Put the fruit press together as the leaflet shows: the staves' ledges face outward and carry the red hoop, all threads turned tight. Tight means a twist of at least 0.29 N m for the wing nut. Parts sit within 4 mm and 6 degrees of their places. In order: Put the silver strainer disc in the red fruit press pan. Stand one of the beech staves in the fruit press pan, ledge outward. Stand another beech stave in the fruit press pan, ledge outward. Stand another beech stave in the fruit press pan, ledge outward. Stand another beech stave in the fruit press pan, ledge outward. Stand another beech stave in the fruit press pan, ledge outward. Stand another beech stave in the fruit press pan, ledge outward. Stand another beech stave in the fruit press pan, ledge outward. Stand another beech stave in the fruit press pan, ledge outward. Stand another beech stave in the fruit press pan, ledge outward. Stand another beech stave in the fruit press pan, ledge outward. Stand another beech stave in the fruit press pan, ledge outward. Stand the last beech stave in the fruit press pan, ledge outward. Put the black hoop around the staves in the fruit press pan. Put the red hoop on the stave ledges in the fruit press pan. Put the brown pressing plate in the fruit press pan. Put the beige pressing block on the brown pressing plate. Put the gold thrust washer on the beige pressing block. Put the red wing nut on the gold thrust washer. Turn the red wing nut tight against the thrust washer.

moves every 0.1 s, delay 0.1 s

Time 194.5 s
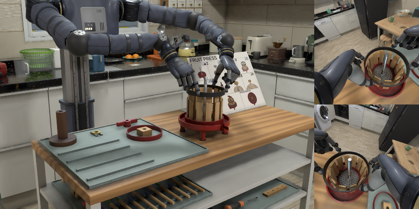C516 R534579584532594514544499410054t510501624i511595626m507545563r490543556l478542551e429533576 L563580598460590480457501590051t511497625i511407626m506455563r490457556l478458551e548520704

R504506504499500501500 L493510497498500503500
R503504504 L492507497
R503503504 L491503496499501502500
R502502504 L491502496
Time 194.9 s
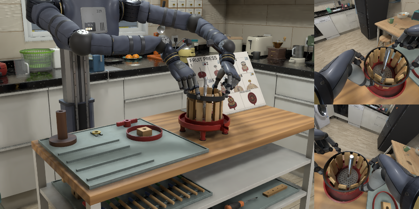C516 R534582584528595512544498410053t510502625i511595626m507545563r490543556l478542551e431533577 L563585598458588478456501590051t511497625i511407626m506455563r490457556l478458551e547522703

R502501504 L490502497499501501500
R501500504500501498500 L489501497498500500500
R501501504499501497500 L489501497498500499500
R501502503499500496500 L489501496498501498500
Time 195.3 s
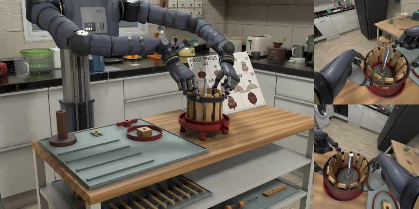C516 R533583584529595512544498410053t510502625i511595626m507545563r490543556l478542551e430534577 L562586598458588477456503590051t511497625i511407626m506455563r490457556l478458551e547523704

R502503503499500495500 L490501495498501497500
R503503502500500494500 L491501495499501497500
R504503502501500494500 L492500494499500497500
R504503502501500495500 L492500495500500497500
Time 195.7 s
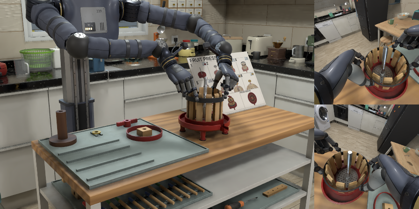C516 R533585583534594510544494410053t511502625i511594626m507545563r490543556l478542551e428536576 L562586598462589475457507590051t511497625i511407626m506455563r490457556l478458551e547522704

R505502503502500495500 L493499496501501497500
R505501504 L494499497501501498500
R505500504503501497500 L493500497502500500500
R506498504503501499500 L493500497502500502500
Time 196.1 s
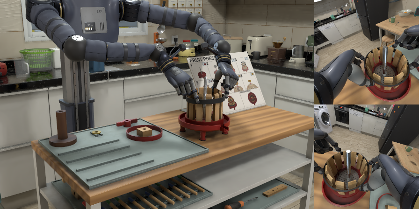C516 R533587583539592511544493410053t511502625i511594626m507545563r490543556l478542551e426539575 L562586597468592477457507590051t512497625i511407626m506455563r490457556l478458551e548520704

R506497504504500501500 L494500496502501503500
R506496504504500503500 L494502496503501505500
R505496504504501503500 L492502497503501505500
R503497505
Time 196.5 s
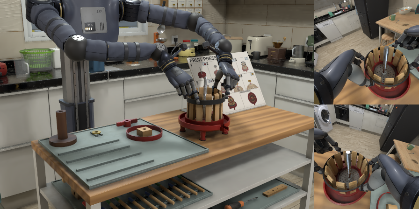C516 R533587583536592515544498410053t511502625i511594626m507545563r490543556l478542551e427538576 L563586597465591480456503590051t511497625i511407626m506455563r490457556l478458551e548520702

R502497505 L490501498500500502500
hold
L491500497
R504498504 Lt510488501
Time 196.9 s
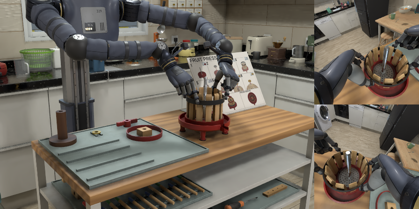C516 R533586583534593516543500410053t511502625i511594626m507545563r490543556l478542551e427538576 L562586598463591482456500590051t511497625i511407626m506455563r490457556l478458551e548520702

hold
L492501497
R504500505 L492502497
R504502505 L492505497
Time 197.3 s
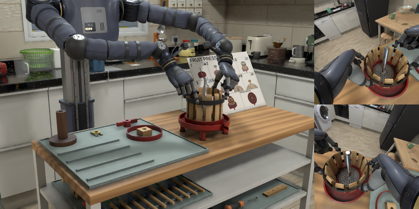C516 R533586583534593517543500410053t511502625i511594626m507545563r490543556l478542551e427538576 L562586597463591482456500590051t511497625i511407626m506455563r490457556l478458551e548520702

R504506505 L492509497
R504510504500500499500e504502505 L492513497
R504516504e504504506 L492518497
R504519504 L492522497
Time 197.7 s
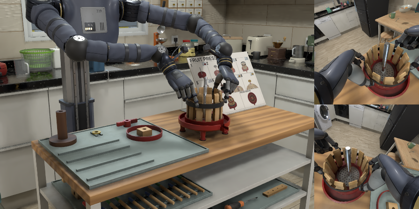C516 R533591583534593516544500410053t511502625i511594626m507545563r490543556l478542551e427539576 L562591598463591482456500590051t511497625i511407626m506455563r490457556l478458551e547522701

R504521505 L492524497
R504519504 L492521497
R504515504 L492517497
R504510504 L492513497
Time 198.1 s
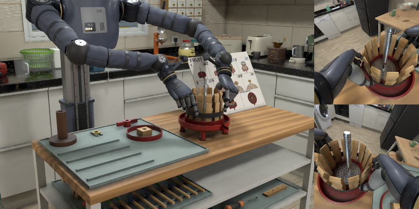C516 R533600583534593516544500410053t511502625i511594626m507545563r490543556l478542551e427543579 L562600598463591482456500590051t511497625i511407626m506455563r490457556l478458551e546527699

R504506504 L492509497
R504503504 L492505497499501501500
L492503497
R504499505
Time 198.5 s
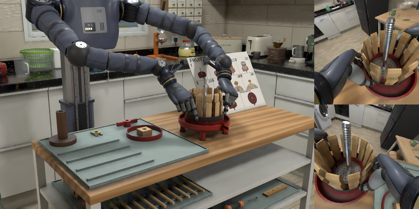C516 R533603583534593516544500410053t511502625i511594626m507545563r490543556l478542551e427544580 L562603598463591481456501590051t512497625i511407626m506455563r490457556l478458551e545530698

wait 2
R503498504t512512501i501492501 Lt508491501i503512502
R502498503t504504501i500497501 L494501497t503497501i501504501
R500498502t500499500i500501500 L496501499t500501500i500499500
R497498501t500498500i500502500 L499500500t500502500i500498500
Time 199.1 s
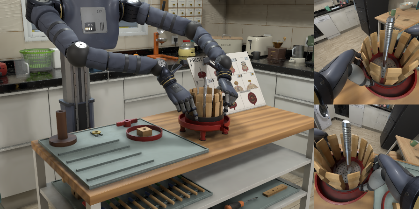C516 R533603583534593516544500410053t511502625i511594626m507545563r490543556l478542551e427545580 L562603598463591481456501590052t511497625i511406626m506455563r490457556l478458551e545530698

R495496499t501497500i500502499 L502498502t501503500i500497500
R494493497t500495500i500502499 L504493503t501504500i500496499
R495485497t502489499i502506499m500499505r500500503l500499501e496491491 L505484503t502510499i502493499m500501505r500500503l501502502e503489504
R496476498t503490499i503509498m500498507r500498506l501498505e498487489 L504475502t503510498i503493498m500502507r500500504l501502505e505484505
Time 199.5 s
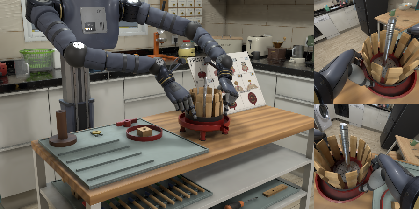C516 R531601583535592517544500410056t511499625i511594626m507545563r490543556l478542551e425545579 L563602598462591481457500590057t511501625i511402626m506455563r490457556l478458551e545530699

R497470498i503510498m500498507r500498504l500498504e498486489 L503470502t503508498i503492498m500501509r500504505l500501504e505483507
R497467498t502496499m500500506r500498506l501498504e498486490 L502468502t502505499m500500506r500502505l500501503e505484507
R498465499i501504499m500500505l501499504e499485491 L502466501m500499504r500500503l500500502
R498465499t501499500r500499504l501500504e500484491 L502465501i501497499m500500502r500499503
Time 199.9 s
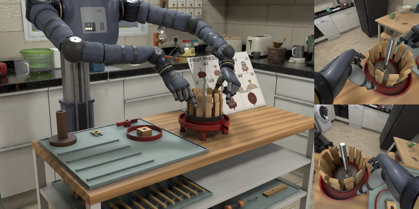C516 R530587582535592516543500410070t514489623i514604624m507543572r490541563l478539556e424537573 L565588599462591481457501590070t515512623i515397625m506457572r490460562l478461556e548521702

R498462499r500500502e500482491 L502461501m500500502r500500502l501500502
R498459500t501500500e501481492 L501457501r500501503
R499456500r500500501l500500501e503479494 L500450500r500500502l500500502
R499457500e503480495 L500445500r500501501l500500502
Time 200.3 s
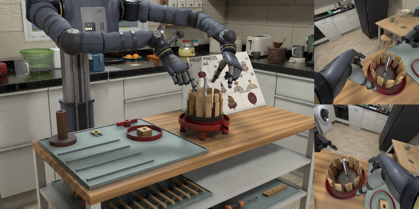C516 R529572582535592516543500410071t515488623i515605624m507543574r490541565l479539559e424531570 L565573599462591481457501590071t515512623i515397625m506457574r490459565l479461558e549515705

R500465500e503482496 L500442500
R500475500 L499444500
R500482500 L500454500
R500487500 L500468500
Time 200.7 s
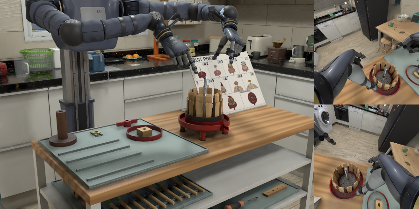C516 R529557582535592516543500410071t515488623i515605624m507543574r490540566l479539560e425523568 L565548599462591481457501590071t515512623i515397625m506457574r490460566l478461560e549507707

R500492500 L500484499
hold
hold
hold
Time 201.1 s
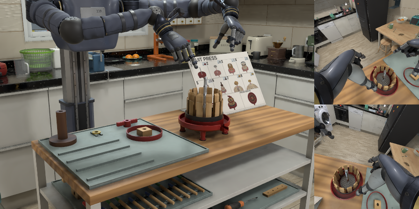C516 R529553582535592516543500410072t515488623i515605624m507543574r490540566l479539560e426522568 L565540599462591481457501590071t515512623i515397625m506457574r490460566l478461560e549504706

B499500504
B497500516
B494500533
R501499503 L501499504 B490500548
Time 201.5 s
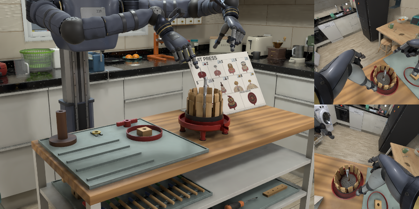C516 R530553584535592517545500411072t515488623i515605624m507543574r490540566l479539560e427522569 L566540602462591481455500589071t515512623i515397625m506457574r490460566l478461560e548504709

L501499506 B488499560
R500499505 B487499567
R500499503 L499499503 B486499568
B487499563
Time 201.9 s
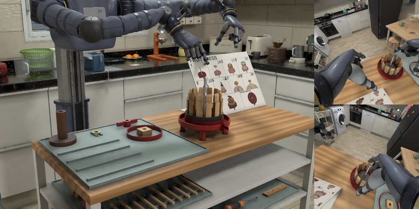C516 R542553610531592523560500420072t515488623i515605624m507543574r490540566l479539560e443522577 L575540634466590474441500580071t515512623i515397625m506457574r490460566l478461560e538504736

B489499555
B491500543
L500500497 B494500528
R499500497 B497500512
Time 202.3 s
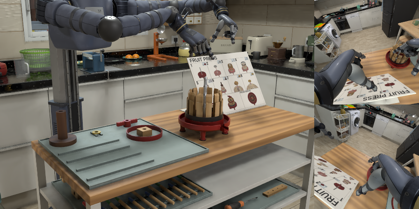C516 R549553637527592527572500431072t515488623i515605624m507543574r490540566l479539560e457522588 L576540666471590469428501569071t515512623i515397625m506457574r490460566l478461560e524504760

R499501496 L501501496
R500501496
hold
hold
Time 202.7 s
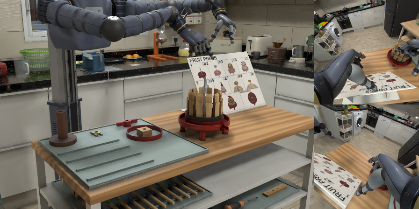C516 R549554639526592528574500432072t515488623i515605624m507543574r490540566l479539560e458522589 L576540669471590468426500568071t515512623i515397625m506457574r490460566l478461560e522504763

L499499502
hold
hold
hold
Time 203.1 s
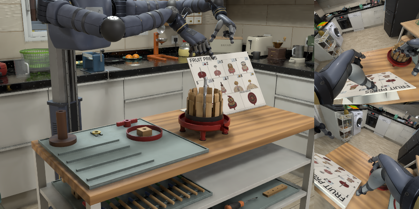C516 R549553640526592528574500432072t515488623i515605624m507543574r490540566l479539560e458522589 L576540670471590468426501568071t515512623i515397625m506457574r490460566l478461560e522504763

R495503494 L495504494
R489506488500499500500 L488508488
R480512479 L477515478500499500500
R473516470500498500500 L469521469500498500500
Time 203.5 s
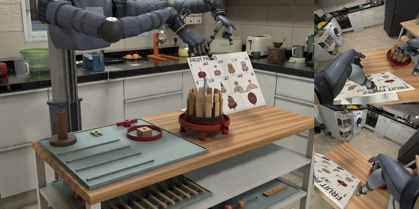C516 R546555637526592528574500433072t515488623i515605624m507543574r490540566l479539560e454524583 L573542666472590468426500568071t515512623i515397625m506457574r490460566l478461560e522505762

R468519464501498500500e466510464 L463525463501498500500
R467519462501498500500 L462525461501498500500
R466520462501498500500 L461520460500498500500e508501480
R466520463500498500500 L461515461500498500500e508499478
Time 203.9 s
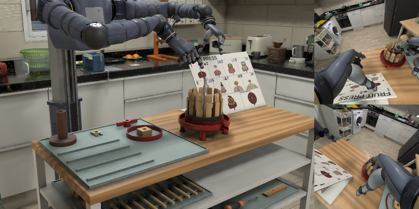C516 R534563623526592529576500435072t515488623i515605624m507543574r490540566l479539560e442528572 L559552652472591468425500566071t515512623i515397625m506457574r490460566l478461560e524507758

R465520462500498500500 L460509460500498499500
R463520460500498500500 L458506459
R463520459501498500500e447501477 L457504458500498500500
R463520459501498500500e448497481 L458503457
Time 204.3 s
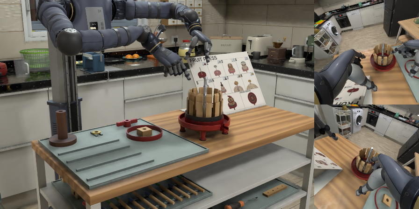C516 R518571607525592530578499437072t515488623i515605624m507543574r490540566l479539560e421532560 L542557635474591468423500564071t515512623i515397625m506457574r490460566l478461560e527508747

R464520460500497500500e448494484 L459504458500498500500
R465520462500497500500e450493488 L460508460500497500500
R468519465e456492492 L463517464
R471518468501499500500 L467527467500498500500
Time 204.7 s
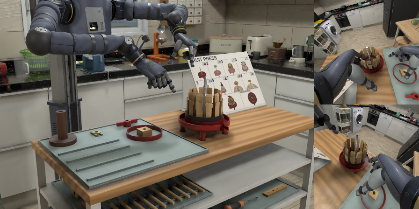C516 R500581587524592532580499440072t515488623i515605624m507543574r490540566l479539560e393529552 L521560614475591467421500561071t515512623i515397625m506457574r490460566l478461560e529512723

R474518471501498500500 L471536471500498500500e493523461
R476518473 L473543473500498500500e490526464
R477517475500499500500 L474545474500498500500e487530466
R477517475500499500500 L474546474500498500500e483533466
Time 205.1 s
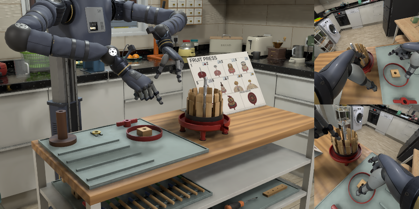C516 R490588576524591533581500442072t515488623i515605624m507543574r490540566l479539560e383526551 L510574603476591467419500559071t515512623i515397625m506457574r490460566l478461560e526520711

R478518476500498500500 L475544475e481531469
R481519478 L477543478500499499500e480529473
R487521485 L485539485e483524481
R492525493 L492534493500499500500
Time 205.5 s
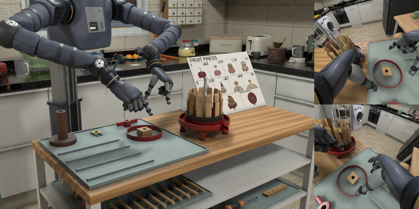C516 R481596566523591534582500443072t515488623i515605624m507543574r490540566l479539560e375524552 L499594592476591467418500558071t515512623i515397625m506457574r490460566l478461560e518533697

R497524498 L498527498
R500520500 L500521500
R501512500 L500513501
R500506500 L500506501
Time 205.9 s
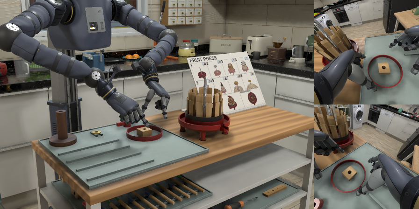C516 R479606564523591534582500443072t515488623i515605624m507543574r490540566l479539560e375527553 L497606590477591467418500557071t515512623i515397625m506457574r490460566l478461560e514541694

hold
L500500500
hold
hold
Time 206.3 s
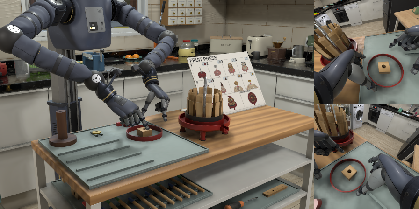C516 R479608564523591534582500443072t515488623i515605624m507543574r490540566l479539560e376528553 L497608590477591467418500557071t515512623i515397625m506457574r490460566l478461560e513542694

R500504500 L500504500
R499509500 L499509500
R499515500 L499514501
R500517500 L499517501e495507498
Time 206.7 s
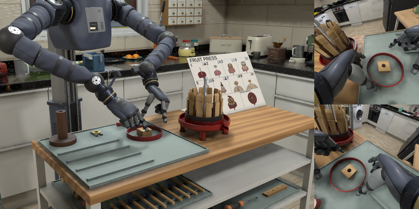C516 R478610564523591534582500443072t515488623i515605624m507543574r490540566l479539560e376529553 L497610590477591467418500557071t515512623i515397625m506457574r490460566l478461560e512543694

R500517501 L499518500e494507497
R501515501 L500516499e494508497
R501511502 L498511498e494506497
R502506504 L497506497e495504496
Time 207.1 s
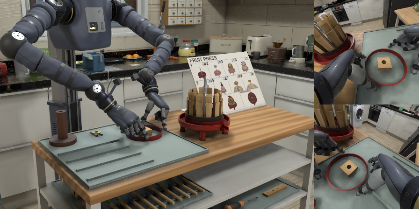C516 R479618564523591534582500443072t515488623i515605624m507543574r490540566l479539560e378533554 L496618590477591467418500557071t515512623i515397625m506457574r490460566l478461560e510546693

R503503505 L497502496e496502495
R503502505 L497501496e497501496
Le498500497
Li500497499
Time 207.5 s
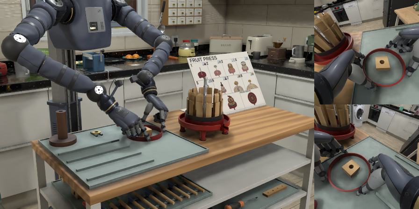C516 R480619566523591534582500443072t515488623i515605624m507543574r490540566l479539560e379536555 L495619588477591467418500557071t515512623i515396624m506457574r490460566l478461560e508547691

hold
hold
Rt500509501i500496501 Lt500496501i500504501
Rt500510501
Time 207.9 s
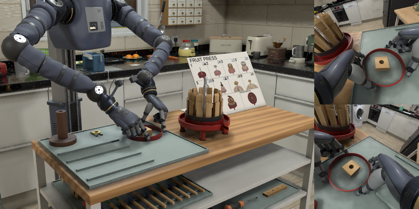C516 R480619566523591534582500443071t515488623i515605624m507543574r490540566l479539560e379536555 L495619588477591467418500557072t515512623i515394624m506457574r490460566l478461560e508547691

Rt500504501i500495501 Lt500496501i501500500
Rt501506502i500493502 L500500500t500495501i500507502
Rt502512503i500487503m500500498r500500498l500500498 Lt500489502i500514503m500500498r500499499l500500499
Rt503520503i501481504m500500497r500500497l501500497 Lt501483503i500521504m500500497r500500497l501500497
